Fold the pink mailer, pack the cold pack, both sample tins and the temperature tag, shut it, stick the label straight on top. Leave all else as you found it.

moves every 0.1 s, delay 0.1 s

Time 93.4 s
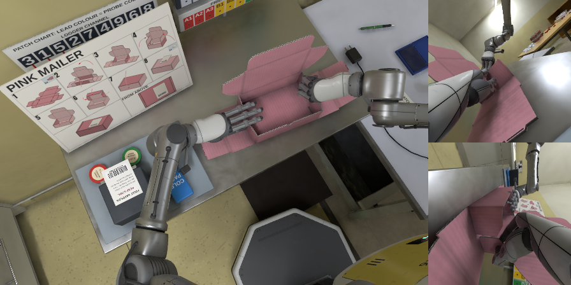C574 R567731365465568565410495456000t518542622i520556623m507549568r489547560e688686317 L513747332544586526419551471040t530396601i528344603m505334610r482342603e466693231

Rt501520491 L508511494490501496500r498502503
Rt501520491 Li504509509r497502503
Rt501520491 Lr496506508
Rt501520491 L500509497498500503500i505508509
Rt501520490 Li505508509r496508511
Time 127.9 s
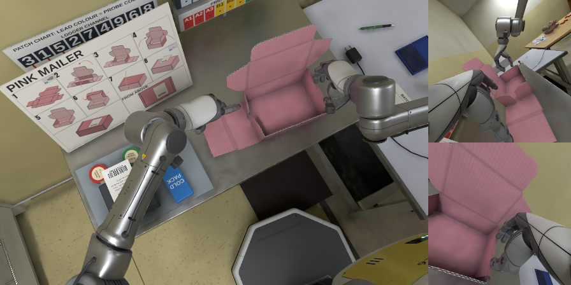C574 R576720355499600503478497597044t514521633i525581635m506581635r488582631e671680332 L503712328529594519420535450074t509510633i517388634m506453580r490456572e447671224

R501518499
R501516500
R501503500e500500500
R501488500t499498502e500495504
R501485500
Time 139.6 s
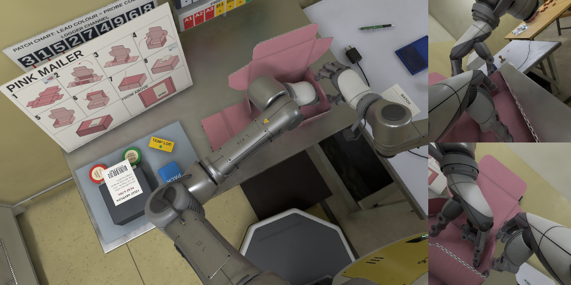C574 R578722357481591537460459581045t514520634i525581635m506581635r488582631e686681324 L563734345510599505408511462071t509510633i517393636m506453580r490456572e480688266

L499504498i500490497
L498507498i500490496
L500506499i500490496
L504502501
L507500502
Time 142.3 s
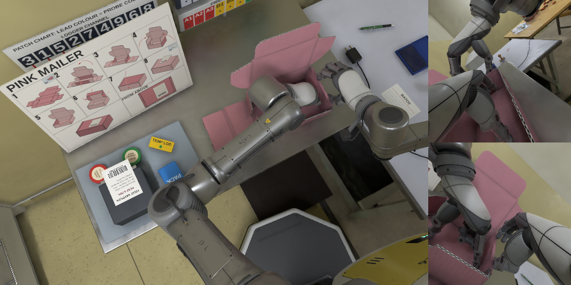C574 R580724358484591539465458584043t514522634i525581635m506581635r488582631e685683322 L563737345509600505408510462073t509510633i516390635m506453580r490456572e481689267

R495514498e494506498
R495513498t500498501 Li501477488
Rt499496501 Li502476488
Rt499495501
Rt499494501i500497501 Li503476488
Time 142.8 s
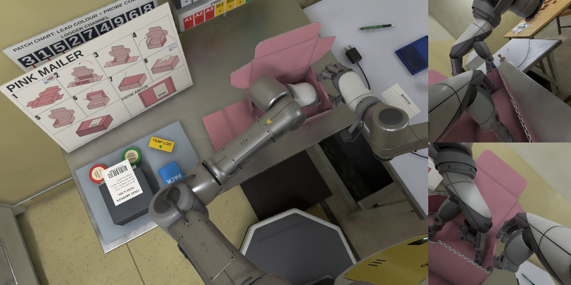C574 R580724357483591538465458584041t514525634i525583635m506581635r488582631e685683322 L563737345508600505408510462073t509510633i515390635m506453580r490456572e482689267

Rt499494501
Rt499494501 Li503476488
Rt499493500 L504498500
R495514498i500498500 L502498499
R496515498t499493500 L500498499
R496516498 L500498499i503476488
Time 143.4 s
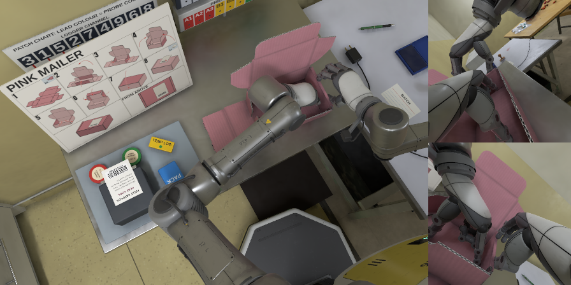C574 R580724358482590539465457583042t514523634i525581635m506581635r488582631e685683322 L563737345509600505408510462073t509510633i516389634m506453580r490456572e481689266

R497517499t499492500 L500498499
Rt499492501 L500497499i503479489
L501497499i503481490
R497516499 L501497499
Ri500497501 L500498499i502484491
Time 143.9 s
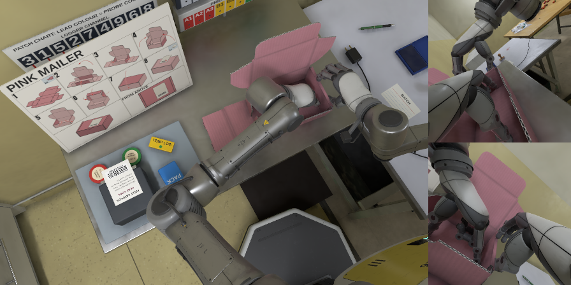C574 R580725358481589541465455582046t513519635i525582635m506581635r488582631e686683321 L562737344508600505408509462076t509510633i517383633m506453580r490456572e480689266

Li502485492
L500498500i502487493
Rt500497499 L500498500i501488494
Ri499496501 Li501490494
Rt500498499 Li501491495
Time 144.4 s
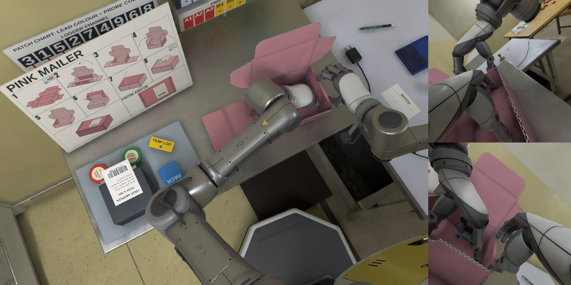C574 R580725357480589541466454582047t513518635i525582635m506581635r488582631e686684321 L561737344509600505408510462077t509510633i517381632m506453580r490456572e480688265

Li501492496
Rt500499500 L501499500i500493496
Ri500494501 Li500493497
L500499500i500494497
Rt500499501i500492501 L495498498i500495497
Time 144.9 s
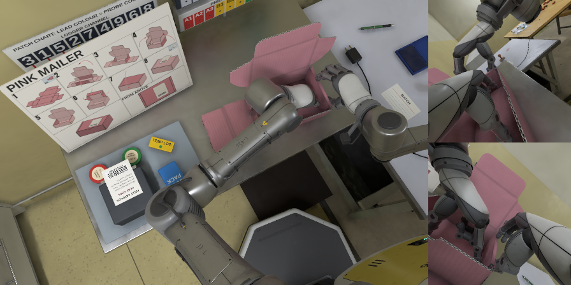C574 R580725357480589542466454582048t513519634i525584636m506581635r488582631e686684321 L561737344509599505408510462076t509510633i517383633m506453580r490456572e480689265

L490494497i500496498
R499509501i499491499 L488479498i500497498
R501503501t500501500i499487498 L489464501i500503501
R502498502t500502500i499486498 L486457501i500504502
R503493501i499486498 L481458499i500503501
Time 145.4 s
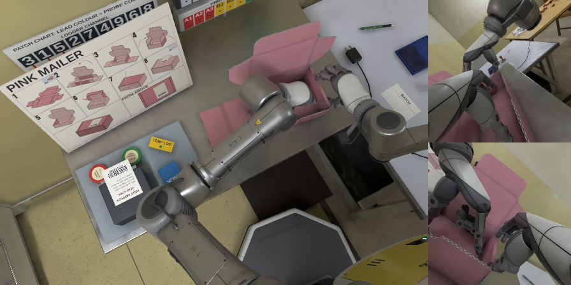C574 R579725357481589541467455583050t513518635i525586637m506581635r488582631e685684321 L557729343510599505408511462075t509510633i517385633m506453580r490456572e475685265

R503489499t500503499 L471467494
R502486497e500492507 L463477491
R501489498i500505500 L472489491
Ri501508500 L488496495
Rt500499500i501508500
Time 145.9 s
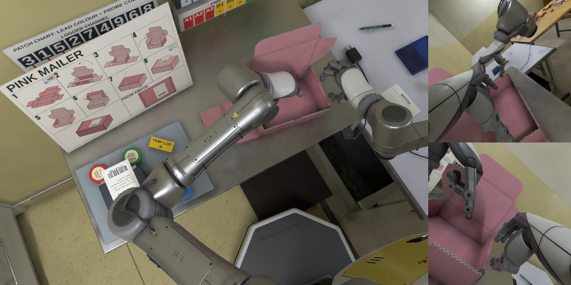C574 R580720358483591539466458584040t514521634i524573635m506581635r488582631e686682323 L544715341510599506408511462074t509510633i517388634m506453580r490456572e464676261

hold
hold
L500500499
hold
hold
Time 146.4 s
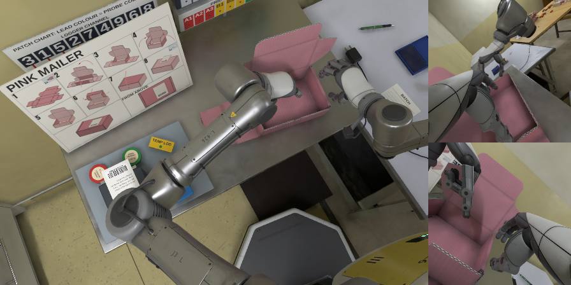C574 R581720358483591539466458584045t514520634i525581635m506581635r488582631e686681323 L543715342510599505408511462074t509510633i517388634m506453580r490456572e464675261

hold
hold
hold
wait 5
R496485498498497498500 L480500494501498497500t501496501i500507501e491502484
R492472497495494496500 L460500490502496495500t501492501i499510501
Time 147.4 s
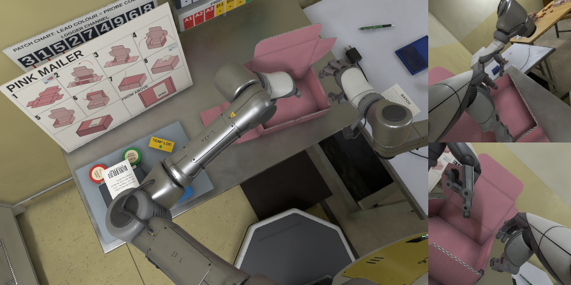C574 R580720358483591539466458584045t514520634i525581635m506581635r488582631e686681323 L543715342510599505408511462074t509510633i517388634m506453580r490456572e464675261

R486474495492490494500 L447500488503495493500t502490501i500512501
R482486493491487493500 L448500488503496493500t502490500i500510500
R482494494490486492500 L450501488503496493500t502491500i500510497
R483497495489485492500e487473524 L451500489503496494500t502491497i500510493
R483497494489485492500e486472524 L451500489503496494500t502490493i500510490
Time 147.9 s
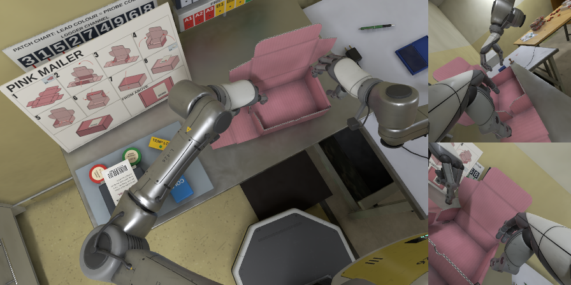C574 R574712355488596524447473581045t514520634i525581635m506581635r488582631e682672333 L520715337520597511413523457051t511496634i516406635m506453580r490456572e453673242

R482496494489486492500 L454500490502496494500t502490490i500510491
R482496494489486492500 L470501493501497496500t503490491i500504495
R483496494489486493500 Lt501496495i500504498
R490497496493491496500 Lt500498498i500503500
hold
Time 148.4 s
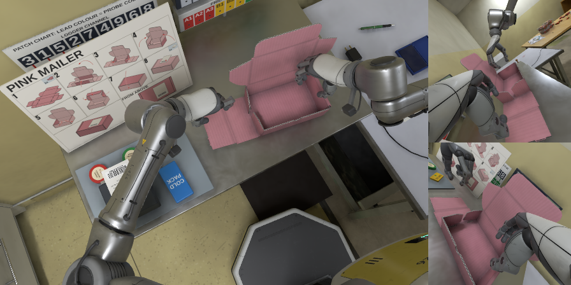C574 R565711352499600503426497567045t514520634i525581635m506581635r488582631e673659344 L502715333527595516418532453029t514481623i517418623m506453580r490456572e448671231

L502498499t500498499
Lt500497500
R501499499 Lt500500501i500502500
Lt500496500i501506499m500500498r500500498
Lt500498500i500499500m501500500r499500500
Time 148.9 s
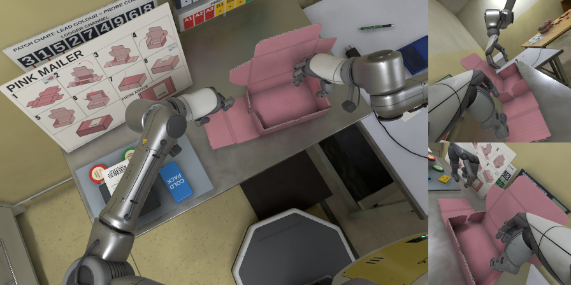C574 R564711351500600500424500565045t514520634i525581635m506581635r488582631e672658345 L502715333527595515417531453026t515480622i517422624m506453580r490456572e448671231

R501500500 Lt500498499i500501499m501500500
Li499497501m500500501r500500501
Li500498500
hold
hold
Rt500499501i500502501m500499500
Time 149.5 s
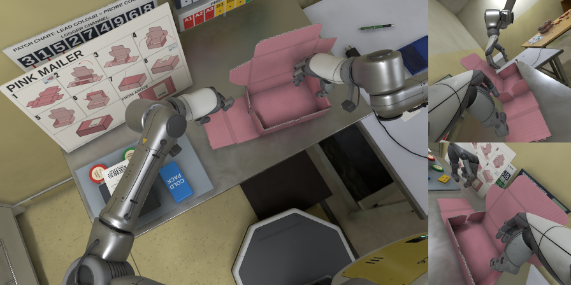C574 R564711352500600500424500565045t514520634i525581635m506581635r488582631e672658345 L502715333527595515417531453024t515477622i517421623m507453580r489456571e448671231

Rt499493502i498509503m499490496r500493498
Rt497483501i495518502m499474478r500476487
Rt497479500i493525499m500468456r500465465
Rt497477498i494518498m501478457r500470450
Ri496511497m501493475r501487458
Rm501498491
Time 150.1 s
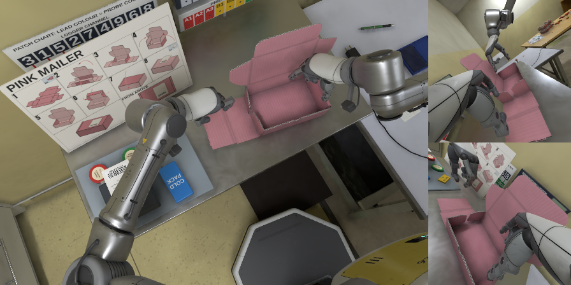C574 R564711352500600500424500565064t510497635i518608636m506547593r488545595e672658345 L502715333527595515417531453024t515477622i517421623m507453580r489456571e448671231

Rm500500495r501501492
Rm500501495
Ri500501500
R501500499t501504501i500494501
R500505500500498500500t501508501i500490501
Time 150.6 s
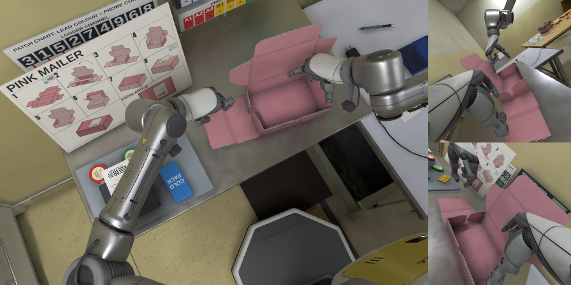C574 R564711352500600500424500565074t509490633i516612634m506547581r489544572e672658345 L502715333527595515417531453024t515477622i517421623m507453580r489456571e448671231

R499511500500496500500t502510501i500488501
R498515500500496500500t502510500i500490500
R498515500500496500500t502510500i500490500
R498514500500495500500t502510500i500489500
R498514500500495500500t502510500i500489500 L500502499
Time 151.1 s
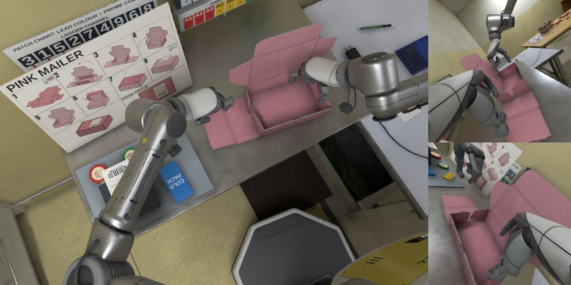C574 R563717352500600500421500561051t511504634i517595635m506547580r489544572e672660344 L502715333527595515417531453024t515477622i517421623m507453580r489456571e448671231

R498515500500496501500t502510500i500495500 L494515498
R498515500500496501500t501503500i500496500e497503500 L488529497
R498515500500495500500t500505499i500492499m500500499r500500499e497503500 L488536497
R497514501500495500500t500498500i500499500m500499500e496503500 L491536498
R498515500500496500500t500501500i499500500 L496534499
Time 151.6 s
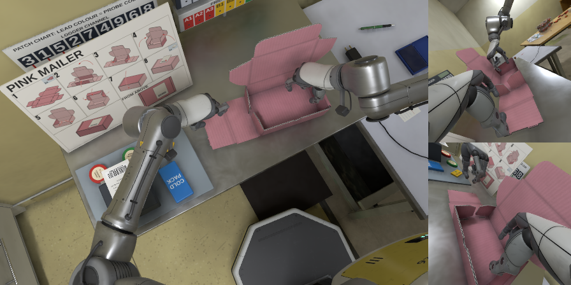C574 R561725353500600500416500554034t513515634i517583635m506547580r489544571e671662343 L498725333527595515418531453024t515477622i517421623m507453580r489456571e450675230

R498514500500496501500t500502500i500498500 L499532498
R499514500500496501500t501512499i501487498m500500497r500500498 L501525499
R498514500500495500500t500501500i500501500m500501500r500500501 L501517499
R498514500501495500500t500499500r500500501 L501508499
R498514500501496500500
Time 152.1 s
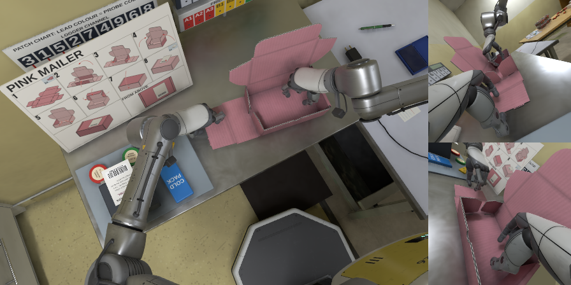C574 R560733353500600500412500547023t514522634i517576634m507547578r489544570e670665342 L497740333527595515418531453024t515477622i517421623m507453580r489456571e455681231

R499513500500498500500 L501501499t500501501
R500511500
R501510499 L504501500
R501510499 L507501501t500502502
R502510499 L510501502
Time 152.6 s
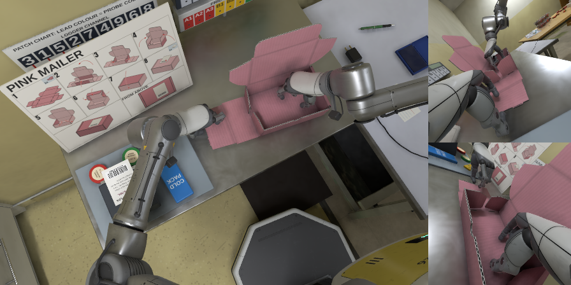C574 R559738353500600500410500543031t513518634i516583635m506547580r489544571e668668341 L497740333527595515417531453023t515477621i517421623m507453580r489456571e455681231

R502510499t500500501i500502501 L509501503
L506502503
L504501502
L503495501
Ri501503501 L504488501501500498500t500498501
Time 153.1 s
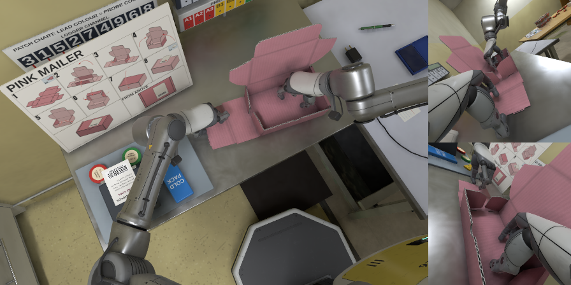C574 R559738353500600501410500543031t513518634i516582635m506547580r489544571e668668341 L500740333526595515417530453027t515480623i517421623m507453580r489456571e456681232

Ri501504500 L504482502503500495500t501496500
Ri501505501 L505480501504500493500
L506480502504500493500t502492499
Rt500501500i500505501 L508481502503500493500
Ri500506501 L509482503504500493500t502490498
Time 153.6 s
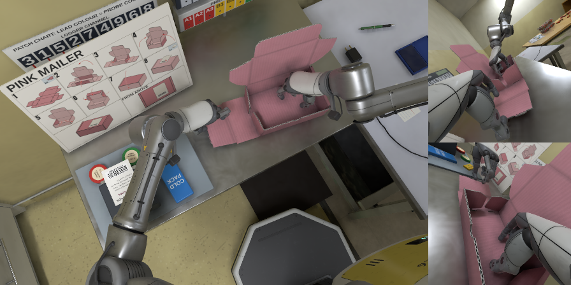C574 R558738353500600501410500543031t513517634i516581635m506547580r489544571e668668341 L501732334533592519420538454030t514483624i517421623m507453580r489456571e455681230

L511482503504501493500t502489498
Ri501507501 L513479504504501492500t502489498
L515477505504500491500t502491498
Rt500501500 L516476506505500491500t500502500
Ri500507500 L517478505505500491500t499505501e504505502
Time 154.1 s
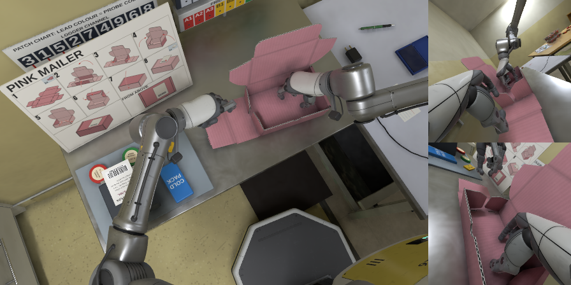C574 R559738353499600500410499543031t513518634i516582635m506547580r489544571e668668341 L507722336544586525425551457018t516472621i517421623m507453580r489456571e456683229

L516485505505500491500
L516492505505500491500
Ri500507501 L520496506503500494500t500501500
Rt500500501 L523497508t500501500
L525498509
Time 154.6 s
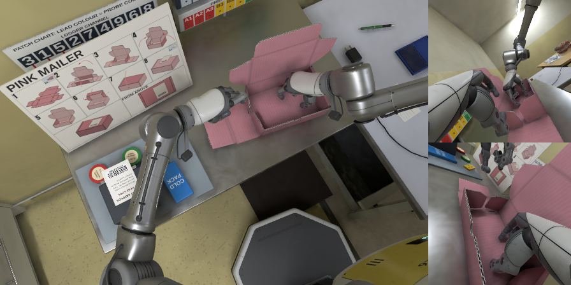C574 R559738353500600500410500543031t513518634i516583635m506547580r489544571e668668341 L516715339556577532433564462023t515476622i517421623m507453580r489456571e460687230

L524499509
Ri500508501 L515499505
L504497502500500501500
L493487497497500506500
Rt500499500 L485475495493500512500
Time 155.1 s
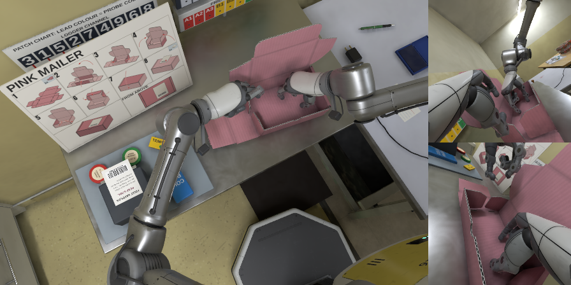C574 R559738353500600500410500543030t513519634i516583636m506547580r489544571e668668342 L525714342555577531433564462024t515477622i517421623m507453580r489456571e462689234

L481468494491500515500
Ri500509500 L479472493492500515500e473457507
L474491485496504508500
L466511477500508499500
L458519475501508495500
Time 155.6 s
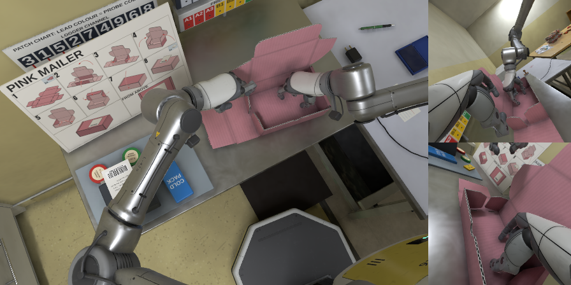C574 R559738353500600500410500543030t513519634i516583635m506547580r489544571e668668341 L515703338538590521421543457024t515477622i517421623m507453580r489456571e450671235

Ri500509501 L453517478502507496500
Rt500498501 L451513482501506497500
L454511484501505497500
Rt500498500 L471506490
L489503496
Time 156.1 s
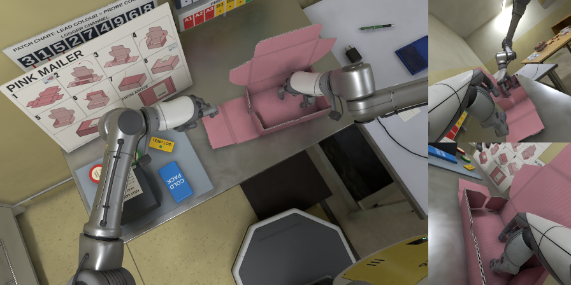C574 R559738353500600500410500543031t513519634i516583636m506547580r489544571e668668341 L492710327546587519420550467024t515477622i517421623m507453580r489456571e449672226

L499501500
hold
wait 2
Ri500510500
L501500501
hold
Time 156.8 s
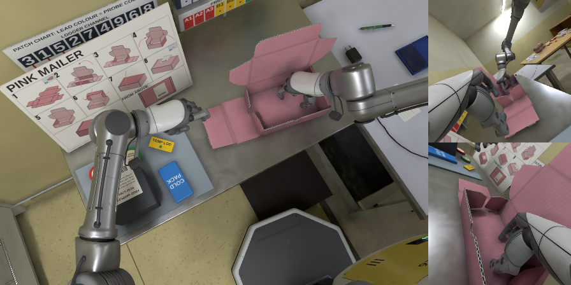C574 R559738353499600501410499543031t513518634i516583635m506547580r489544571e668668341 L489711325547587519420550468024t515477622i517421623m507453580r489456571e449672226

L500500501
Rt500498501 L500500501
hold
L503500501499499501500
Rt500499501i500504501 L512498507497496505500
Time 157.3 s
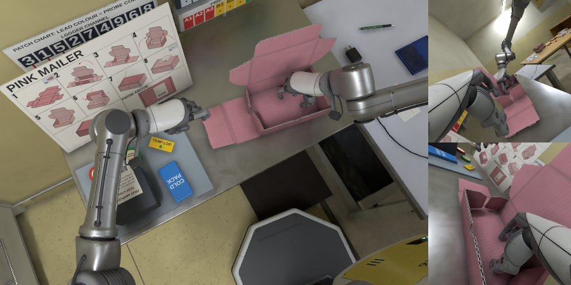C574 R559738353500600500410500543032t513518634i516585635m506547580r489544571e668668341 L489711326546587519420550468024t515477622i517421623m507453580r489456571e449672226

R502511499500500500500t500505500i500496500m500500499r500500499 L522497514495493510500e494488509
Rt501510499i501490499m500500496r500500497 L528495519494491513500
R503511499t501510499 L527498518495491513500
Rt501509499i501492499m500500497r500500497 L515515510497494508500
Rt500508499i500495500m500500497r500500497 L502534502
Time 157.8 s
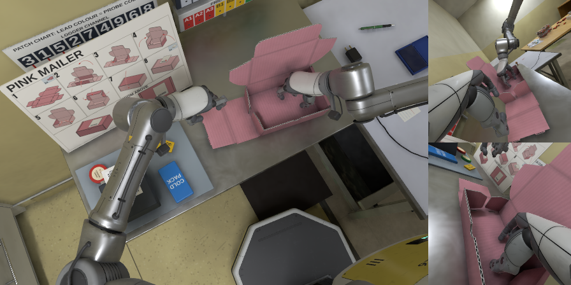C574 R559738353500600500410500543030t513518634i517580635m506547577r489544568e668668342 L499711333528595515417532454024t515477622i517421623m507453580r489456571e447667231

Rt500505499i500498500m500500497r500500497 L495546498
Rt500504500i500500501m500500497r500501497 L495546498
Rt500504500m500500499r500501499 L498543499
Rt500503500i500502500m500500501r500500501 L500539499
Ri500503500m500500503r500500503 L501529500e508510503
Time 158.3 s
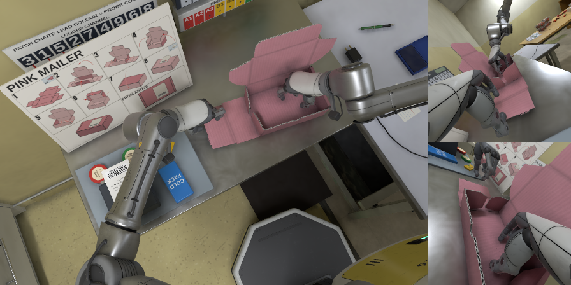C574 R558738353500600501410500543030t513517634i516579635m507547573r489545565e668668342 L497733333528595515417532453024t515477622i517421623m507453580r489456571e452677231

Rt500502500 L501519500
Rm500500503r500500502 L503508502
Ri500503501r500499502 L507503502
Rm500500502 L509502502
L509502502
